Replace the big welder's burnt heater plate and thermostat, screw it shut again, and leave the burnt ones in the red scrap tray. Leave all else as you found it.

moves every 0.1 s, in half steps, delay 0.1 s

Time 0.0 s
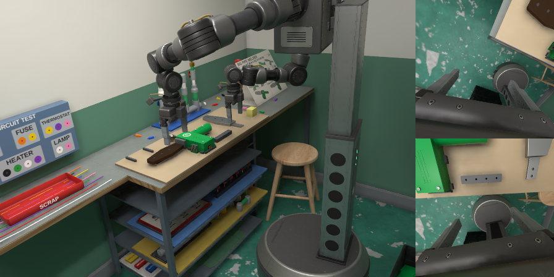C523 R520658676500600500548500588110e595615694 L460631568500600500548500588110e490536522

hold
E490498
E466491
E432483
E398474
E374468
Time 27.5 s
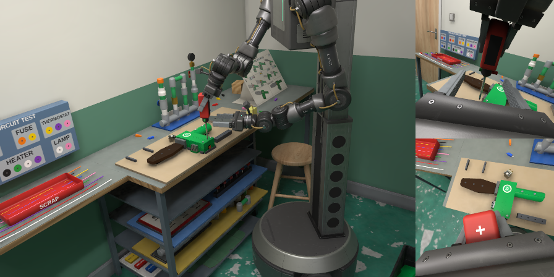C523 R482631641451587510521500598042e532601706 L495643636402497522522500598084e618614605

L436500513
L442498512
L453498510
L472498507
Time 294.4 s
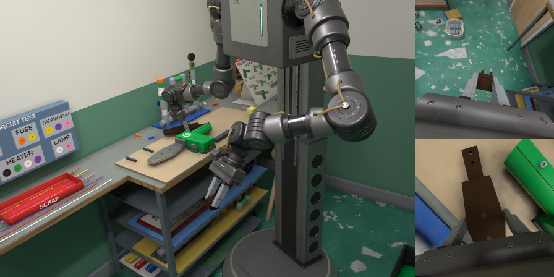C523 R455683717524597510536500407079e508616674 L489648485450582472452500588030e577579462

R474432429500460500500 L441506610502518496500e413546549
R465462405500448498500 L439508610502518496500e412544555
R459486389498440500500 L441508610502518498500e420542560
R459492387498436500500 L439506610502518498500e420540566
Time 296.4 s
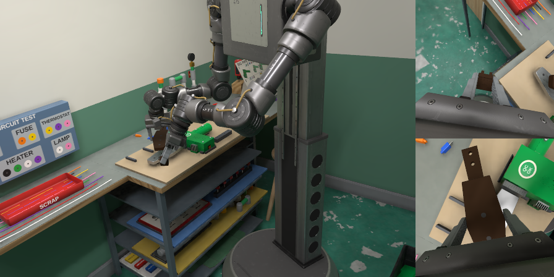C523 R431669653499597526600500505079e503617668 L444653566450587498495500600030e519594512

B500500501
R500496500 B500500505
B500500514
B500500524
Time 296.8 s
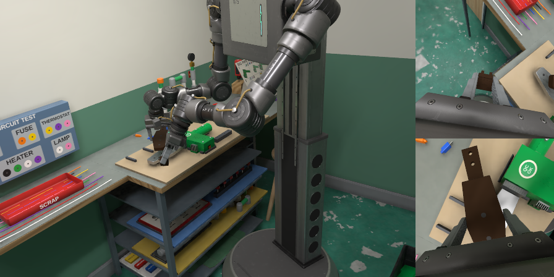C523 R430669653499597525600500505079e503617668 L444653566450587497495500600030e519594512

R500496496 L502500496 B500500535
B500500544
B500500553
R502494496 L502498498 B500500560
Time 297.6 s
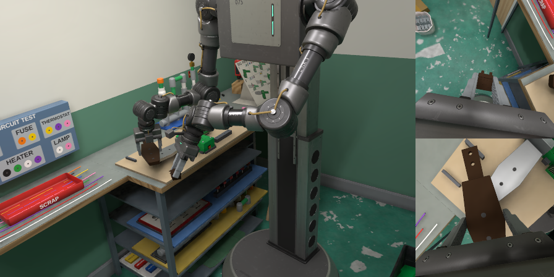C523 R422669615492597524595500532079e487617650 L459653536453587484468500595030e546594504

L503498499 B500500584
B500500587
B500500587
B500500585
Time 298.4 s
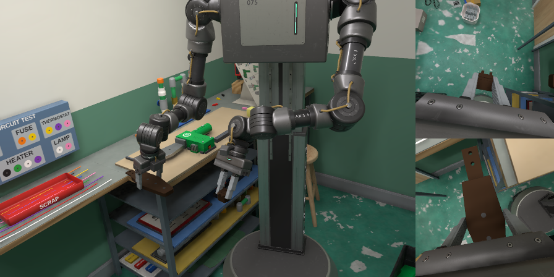C523 R432669550482597518570500572079e474617611 L502653497465587464428500569030e593594509

B500500561
B500500553
R500496503 L498500501 B500500544
B500500534
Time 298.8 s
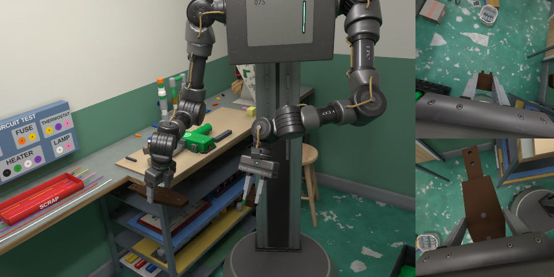C523 R444669528479597514556500583079e474617596 L522653488472587459417500556030e610594516

B500500525
B500500514
R499496503 L498498501 B501500504
B504500496
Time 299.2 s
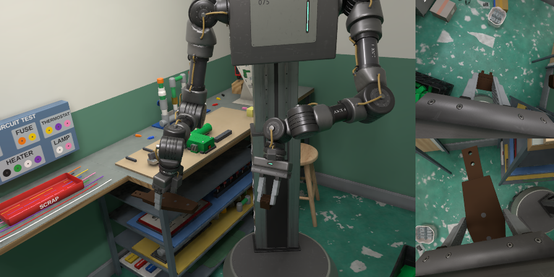C523 R450669520478597513549500587079e475617590 L531653485475587457413500549030e616594520

B509500489
B514500482
B520499475
R499498498 L499502498 B525499469
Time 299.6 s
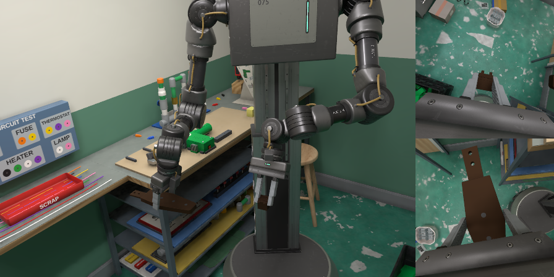C523 R448668520478597513551500586079e475617589 L527652484474587457414500551030e614594516

B531499463
B535499459
L500500500500502500500 B540498452
L500500500 B544498446
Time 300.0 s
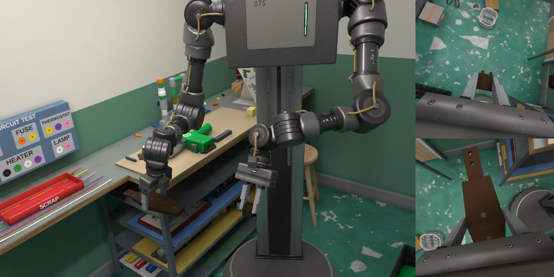C523 R438668520479597515560500580079e473617586 L514653476470587460420500559030e603594499

R500498500 B549497441
B553497436
R499498501 B556496432
B559496429
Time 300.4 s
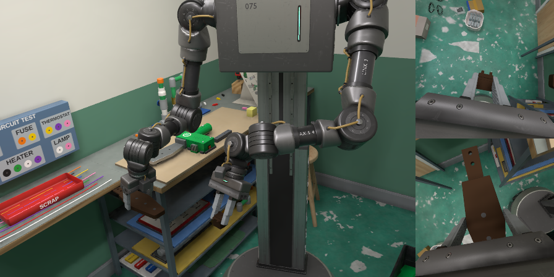C523 R424668522482597518572500569079e469617581 L491653466463587466431500573030e583594474

L499500502 B563495424
R502496501500502500500 B566495421
R500498500 L497500501 B569495418
B571494415
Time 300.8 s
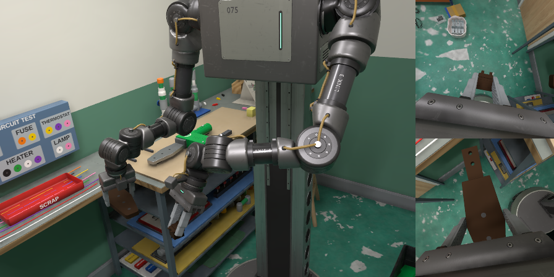C523 R406668529487597522586500552079e463617577 L460653459457587474448500586030e551594447

B573494412
B573494411
B573494412
B574493410
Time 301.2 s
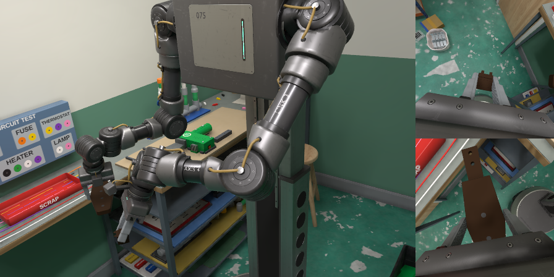C523 R388669539493597525596500528079e454617572 L422653459452587486471500596030e508594425

B575493409
B574493411
B573493413
B573493414
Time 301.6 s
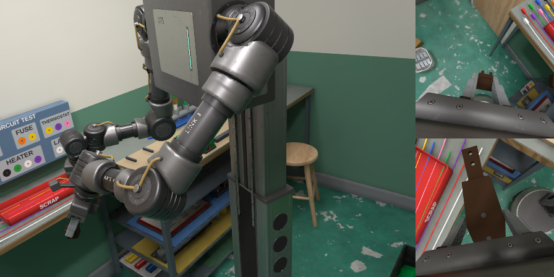C523 R372669556499597526600500502079e445617571 L385653469450587499497500600030e459594415

B570494417
B568494419
B567494421
B563495426
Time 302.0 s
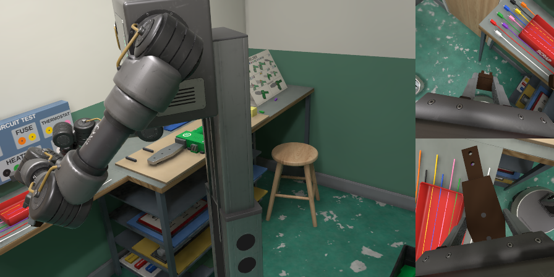C523 R362669576506597525597500478079e436617571 L352653488451587511522500598030e411594417

B561495430
B557496434
B554496438
B548497445
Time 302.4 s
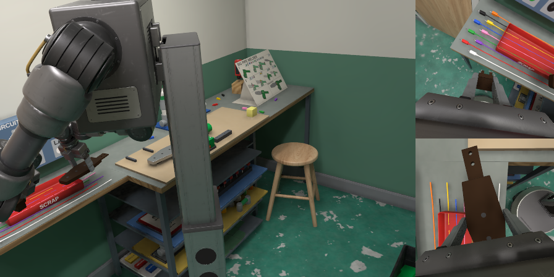C523 R357669594511597523590500457079e428617574 L328653511455587521543500590030e370594428

L503498498 B544497450
R501494497 B541498455
B537498460
R499496498500498500500 B531498467
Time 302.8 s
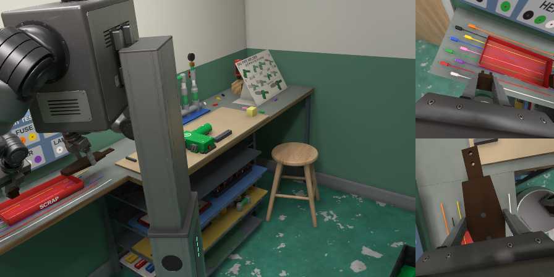C523 R356669608515597521582500443079e423617577 L315653531459587528557500582030e342594442

R502496499 B526499473
B521499481
B516499485
R500494497 L501498496 B510499490
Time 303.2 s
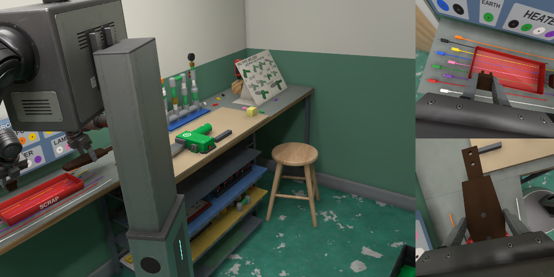C523 R356669616516597520577500437079e420617579 L308653542462587532564500577030e327594453

B505499496
L501498496
hold
hold
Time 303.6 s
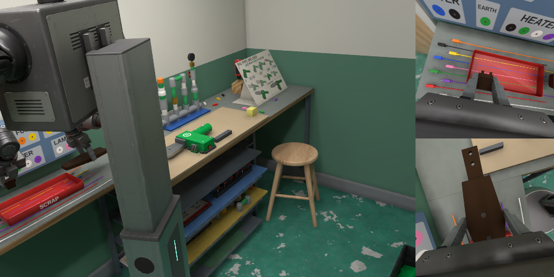C523 R354669618517597519576500435079e418617580 L305653545462587533565500576030e323594454

hold
hold
hold
R500496497
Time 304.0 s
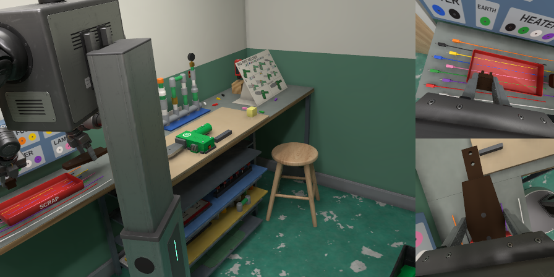C523 R355669618517597519576500435079e418617580 L306653545462587533565500576030e323594454

hold
hold
hold
L497528497 B500500500
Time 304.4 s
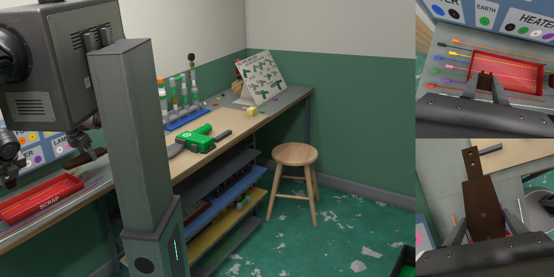C523 R355669618517597519576500435079e418617580 L306653545462587533566500576030e323594455

L493558496500498500500
L489586492
L489594492
L490592493e510504516
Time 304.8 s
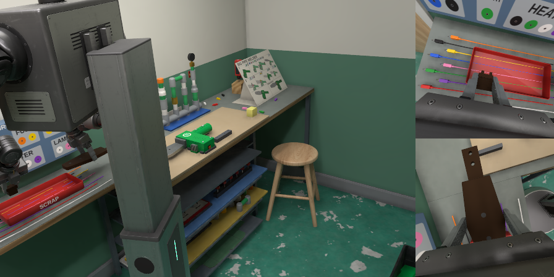C523 R355669618517597519576500435079e418617580 L305662545462587532565500576030e323593455

L494584494501498501500e514506523
L497574497
L500566497
L501552499
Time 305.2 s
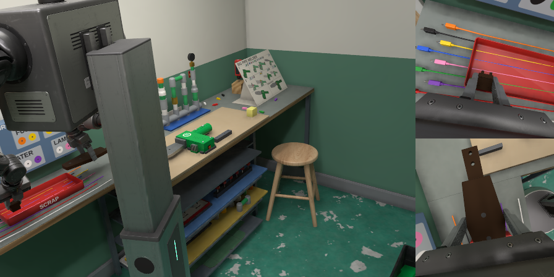C523 R355669618517597519576500435079e418617580 L303676544462587532564500577030e326595458

L501538499
L501522499
hold
hold
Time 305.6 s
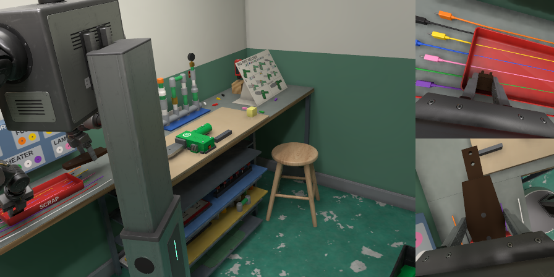C523 R355669618517597519576500435079e418617580 L303686544461586532564500577030e330596462

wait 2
L500500497499500499510
hold
L500500500500500500500
hold
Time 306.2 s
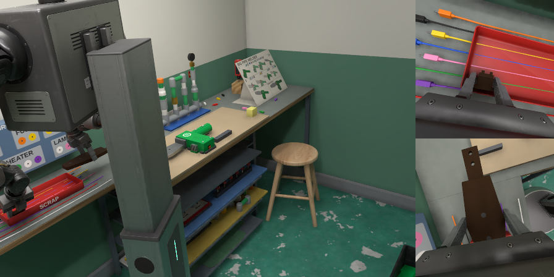C523 R355669618517597519576500435079e418617580 L303687544462587532564500577040e330596462

R497496494 L500494500
R475494472 L501464499
R449494443 L499430496e466486466
R425494419 L493406476500496500500e458484443
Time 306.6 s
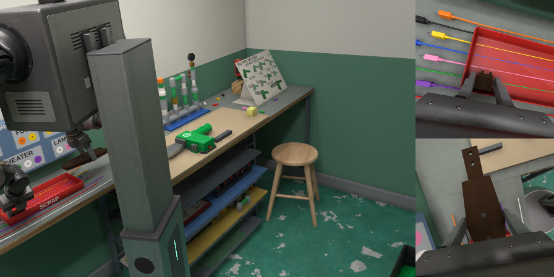C523 R354669617517597519576500435079e418617580 L303685544461587532564500577040e329596461

R415496410 L484410448501492501500e459488425
R411494405500502500500 L477432415501488501500e470496402
R409494404 L474452393501486501500e477498390
R411494405 L472468378501484501500e486496384
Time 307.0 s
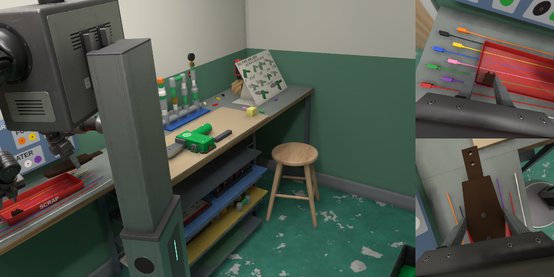C523 R339669601517596520575500434079e407617579 L301669536460586531561500579040e322594448

R411494405 L472470376503482503500e490492383
R412496404 L469472376501482504500e496488385
R417502411 L470472377500482503500e497484390
R436534431501502501500 L470470377500482503500e501480391
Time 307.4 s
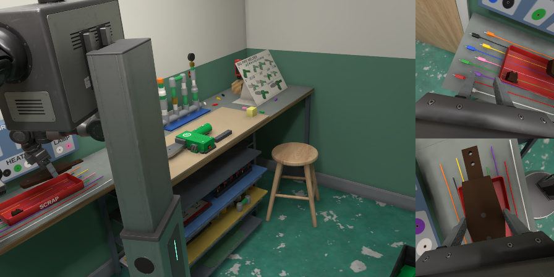C523 R325668586518596520575500434079e391615575 L296663516456585528553500585040e319593426

R459566456 L470470377503482503500e506474393
R484586482 L472470378501482504500e510470394
R496584493 L472470378500482503500e513466397
R501570499 L473470377500482503500e517462401
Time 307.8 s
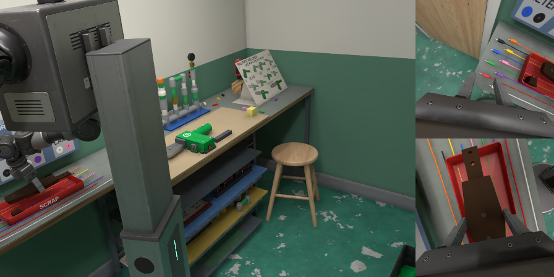C523 R313679573518596521574500433079e379612571 L290657490451584523542500591040e320588406

R503550500 L473470377500482503500e520458404
R501526501 L473470377501482504500e521452405
L472470381501484504500e523448412
L474474395500486503500
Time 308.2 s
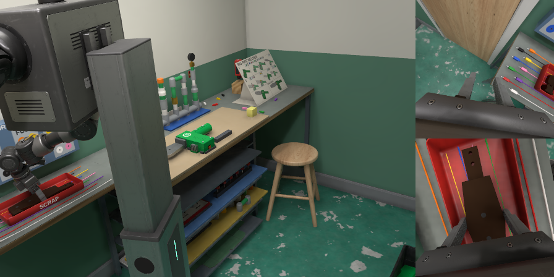C523 R313690573518596520574500433079e376611571 L285652467447583517531500595040e324580387

L479478414501488501500
L489488449500492500500
L496496476
hold
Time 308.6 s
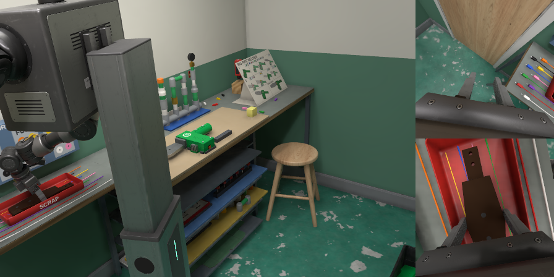C523 R313690573518596520574500433079e376611571 L281648450445582513523500597040e328573375

hold
hold
R500496500
hold
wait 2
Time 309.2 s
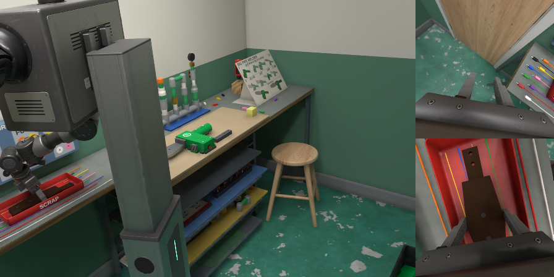C523 R313690573518596520574500433079e377611571 L281648450445582513523500597040e328573375

R500500500500500500511
L500498500
hold
hold
R500488500
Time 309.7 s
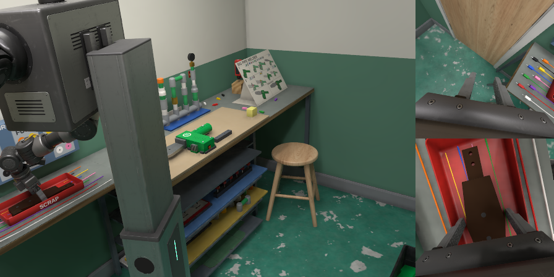C523 R313690573518596520574500433090e376611571 L281647450444582513523500597040e328573375

R500456500
R501420501500498500500
R504396499500492500500
R510388499500478500500
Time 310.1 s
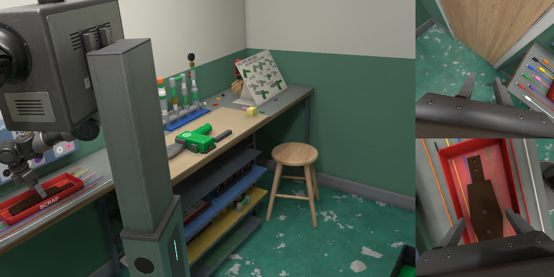C523 R313680574517596520575500434090e379612571 L281648450445582513523500597040e328573375

R514394497500450500500
R518406499499432499500
R518420499500428497500
R517440500501444499500e527508490
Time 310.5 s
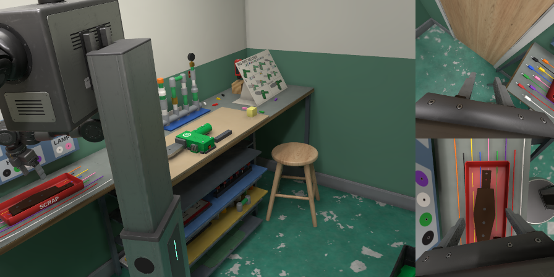C523 R316661573510597524592500461090e386614572 L281648450445582513523500597040e328573375

R510466501501468499500e514506492
hold
R500498500
hold
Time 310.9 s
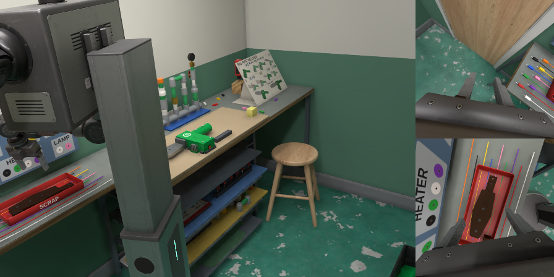C523 R318655573505596526598500480090e389615571 L281648450445582513523500597040e328573375

R500500500500500500500
hold
hold
hold
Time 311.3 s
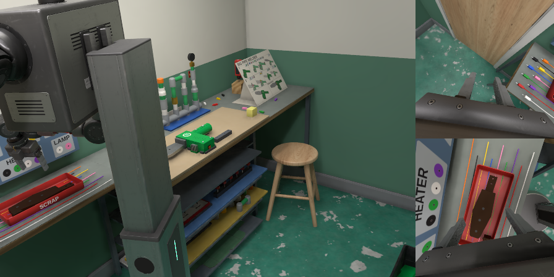C523 R317655573505596526598500480090e389615571 L281647450444582513523500597040e328573375

hold
hold
hold
hold
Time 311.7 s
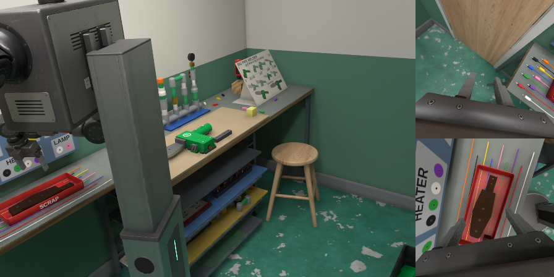C523 R317655573505596526598500479090e389615571 L281648450445582513523500597040e328573375

hold
hold
hold
hold
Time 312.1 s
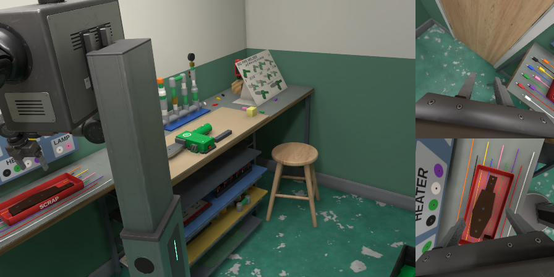C523 R317655573505596526598500479090e389615571 L281647450445582513523500597040e328573375

done
